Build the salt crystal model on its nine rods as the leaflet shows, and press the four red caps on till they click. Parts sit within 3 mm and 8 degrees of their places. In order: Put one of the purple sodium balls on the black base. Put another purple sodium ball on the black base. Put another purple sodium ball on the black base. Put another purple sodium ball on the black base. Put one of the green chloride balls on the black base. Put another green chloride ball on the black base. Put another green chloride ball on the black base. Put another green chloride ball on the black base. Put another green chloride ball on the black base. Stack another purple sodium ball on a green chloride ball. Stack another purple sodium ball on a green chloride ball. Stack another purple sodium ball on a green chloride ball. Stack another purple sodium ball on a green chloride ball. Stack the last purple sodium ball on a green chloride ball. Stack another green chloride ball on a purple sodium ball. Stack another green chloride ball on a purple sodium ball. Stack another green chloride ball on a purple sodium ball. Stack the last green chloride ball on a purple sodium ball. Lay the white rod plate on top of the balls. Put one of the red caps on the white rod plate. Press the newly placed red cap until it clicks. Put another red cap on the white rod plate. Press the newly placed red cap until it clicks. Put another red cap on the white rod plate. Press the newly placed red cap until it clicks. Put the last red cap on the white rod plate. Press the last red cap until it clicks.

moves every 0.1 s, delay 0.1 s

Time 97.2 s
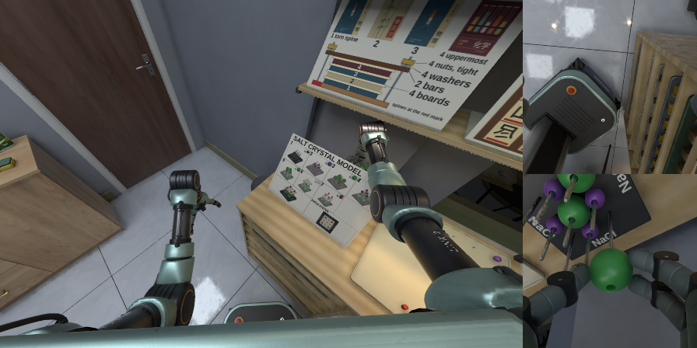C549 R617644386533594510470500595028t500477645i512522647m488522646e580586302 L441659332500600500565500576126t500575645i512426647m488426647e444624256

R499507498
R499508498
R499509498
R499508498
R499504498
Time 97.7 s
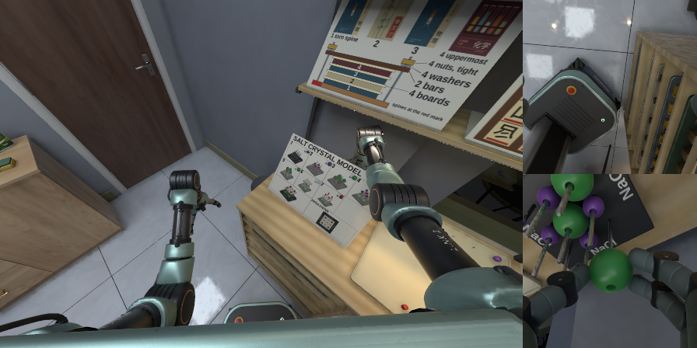C549 R617650386533594510470500595028t500477645i512522647m488522646e580586303 L441659332500600500565500576126t500575645i512426647m488426647e444624256

Rt500504499i500496499m500498500
R499498498500501500500t500501500i500499500m500499500
Rt500499500i500501500m500501500
R499498498500500500500t500498500i500502500m500502500
Rt500497500i500503500m500504500
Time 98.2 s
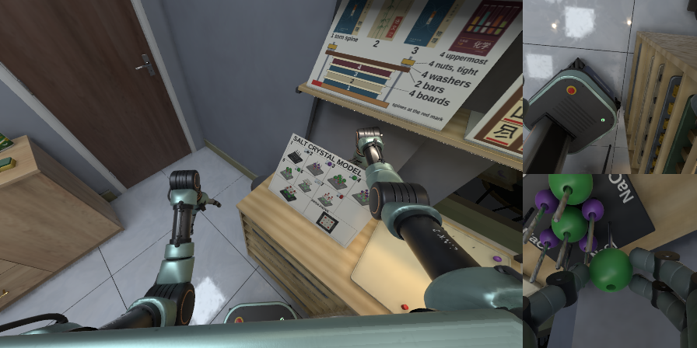C549 R617650386533594510471500596030t500476646i512523647m488523646e580585303 L441659332500600500565500576126t500575645i512426647m488426647e444624256

Rt500497500i500503500
Rt500497500i500503500
hold
R499497498m500501500
R499490498
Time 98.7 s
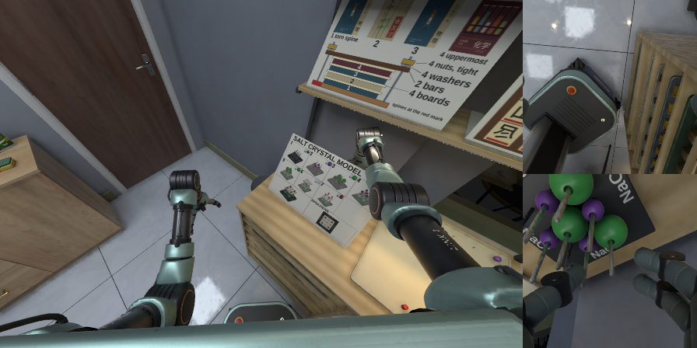C549 R617650386533594510470500595038t500472646i512527647m488526646e580585303 L441659332500600500565500576126t500575645i512426647m488426647e444624256

R501483497
R509481489
R519483480
R530489471500499500500
R536494466500497500500t500499500i500501500m500501501
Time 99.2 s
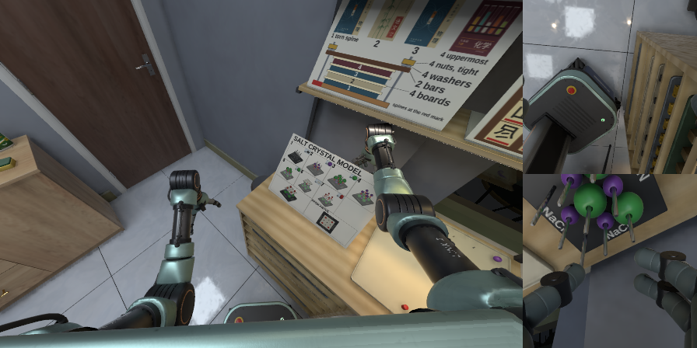C549 R623643381533594511470500595039t500472646i512527647m488527646e584590298 L441659332500600500565500576126t500575645i512426647m488426647e445624256

R539497463500493500500m500501501
R538498462500490500500t500499500m500502500
R536500458500489500500
R531501456500488500500t500499500i500501500
R525502453500487500500
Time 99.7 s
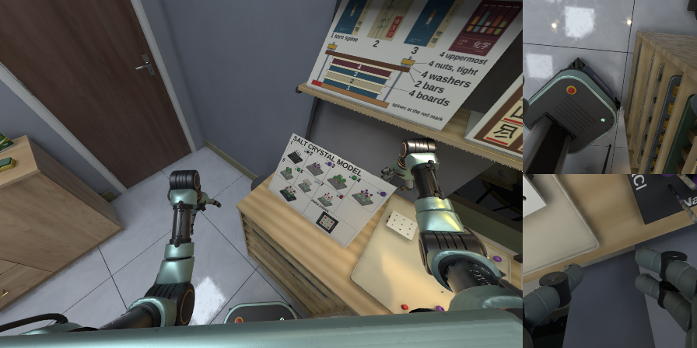C549 R643643360531594516456500590041t500471646i512528647m488529647e604598277 L441659332500600500565500576126t500575645i512426647m488426647e444624256

R519503450500487500500
R512503454500489500500
R506503461499491501500t500499500i500501500m500501500
R502503471499493501500
R500501481500495501500 L499500500
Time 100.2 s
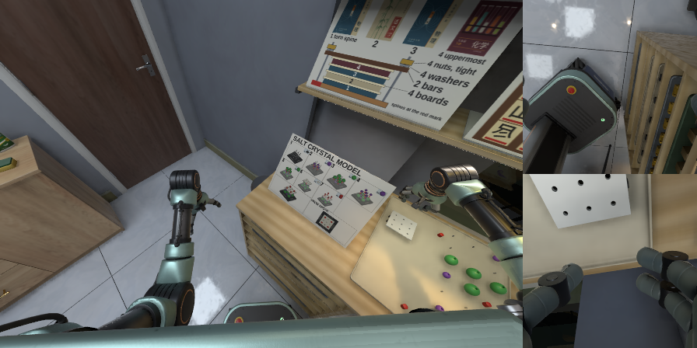C549 R650645338527594521438500578043t500469646i512529647m488529647e627587248 L441658333500600500565500576126t500575645i512426647m488426647e444624257

R500500490
R500499496
hold
hold
hold
hold
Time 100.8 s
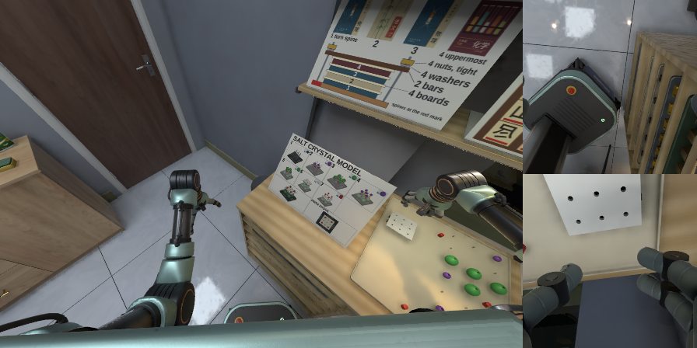C549 R651645334526594522436500576044t500469646i512530647m488530647e632578243 L441659333500600500565500576126t500575645i512426647m488426647e444624257

hold
R499498499
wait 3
L499498499
Re498502501 L499496499e500497501
Re496503501 L499494499e500494501
Re495503501 L499492499e500491500
Re494502501 L499491499e500490500
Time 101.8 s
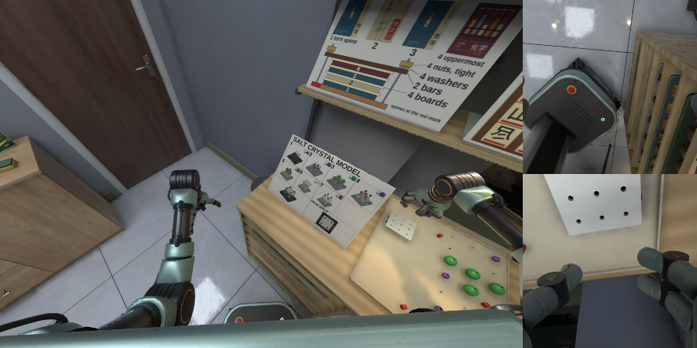C549 R651647334526594522436500576044t500469646i512530647m488530647e631580243 L441658333500600500565500576126t500575645i512426647m488426647e444624257

R500499499e494502501 L499489499e500488501
Re493501501 L499486499e500487501
Re492501501 L499484499e500485501
R499499498e490500502 L499483499e500483501
Re489499502 L499481499e501480501
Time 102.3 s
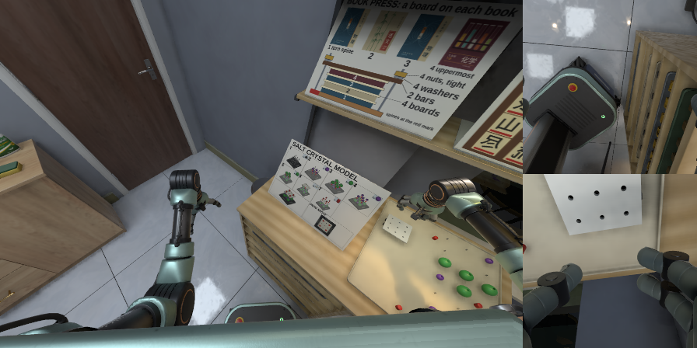C549 R651654334526594522436500577044t500469646i512530647m488530647e628587243 L441658333500600500565500576126t500575645i512426647m488426647e444625257

Re489498502 L499480499e500480501
Re489497503 L500480499e500481501
Re489496503 L500478499e500480501
Re488495504 L499478499e500480501
Re488494504 L499477499e500479501
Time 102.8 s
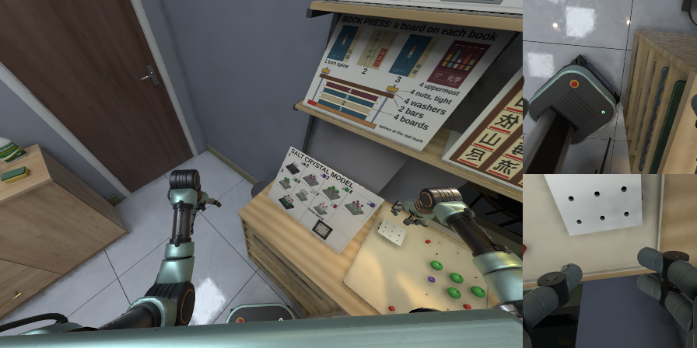C549 R651665334526594522436500576044t500469646i512530647m488530647e623595244 L441658333500600500565500576126t500575645i512426647m488426647e444625257

R499499499e488493505 L499477499e500479501
Re488492505 L499477499e500478502
Re488491506 L499477499e500478501
Re488490506 L499477499e500478501
Re488490506 L499479499e500479501
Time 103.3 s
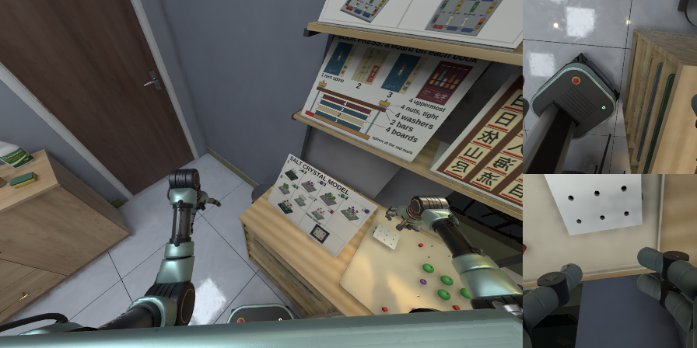C549 R651677334526594522436500576044t500469646i512530647m488530647e617602246 L441657333500600500565500576126t500575645i512426647m488426647e444625257

R499498499e489489507 L499479499e500479501
Re489489508 L499480499e500479501
Re489488508 L499482499e500480500
Re489487509 L499484499e500480499
R500498499e491489508 L499485499e500482500
